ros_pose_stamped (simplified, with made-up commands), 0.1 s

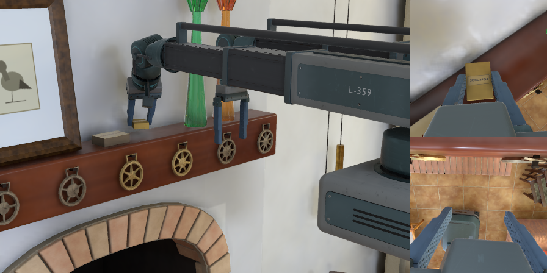R 794 -171 1202, 0 0 -100, 0 -100 0, 80. L 930 22 1249, 53 -28 -80, -46 -89 1, 38. Camera -431 1062 1601, 71 -66 -22, -68 -73 1
right_pose: {position: {x: 0.7939, y: -0.1708, z: 1.2017}, orientation: {x: 1.000, y: 0.000, z: -0.001, w: 0.000}}
right_gripper: {position: 0.0800}
left_pose: {position: {x: 0.9301, y: 0.0219, z: 1.2489}, orientation: {x: 0.923, y: -0.223, z: 0.305, w: 0.077}}
left_gripper: {position: 0.0378}

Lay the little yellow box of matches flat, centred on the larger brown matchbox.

right_pose: {position: {x: 0.7937, y: -0.1700, z: 1.2018}, orientation: {x: 1.000, y: 0.000, z: -0.001, w: 0.000}}
left_pose: {position: {x: 0.9297, y: 0.0220, z: 1.2494}, orientation: {x: 0.922, y: -0.223, z: 0.306, w: 0.077}}
left_gripper: {position: 0.0361}
